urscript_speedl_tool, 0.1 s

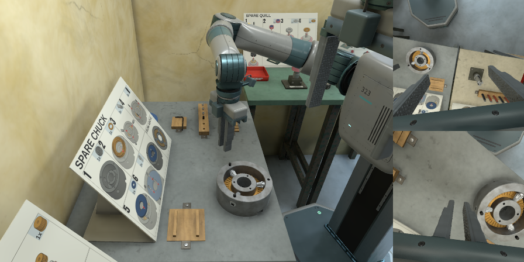R 88 549 672, 0 100 0, 47 0 -88, 20. L 222 234 340, 0 100 0, 32 0 -95, 128. Base. Camera 648, 0 59 80, 100 0 0

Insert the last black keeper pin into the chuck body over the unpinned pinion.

speedl(in_tool([0.059, -0.237, 0.008, -0.02, -0.01, 0.15]), a=5) # right
rq_move(209) # right
speedl(in_tool([0.000, 0.000, 0.000, 0.00, 0.00, 0.00]), a=5) # left
rq_move(0) # left
set_base([0.000, 0.000, 0.00])
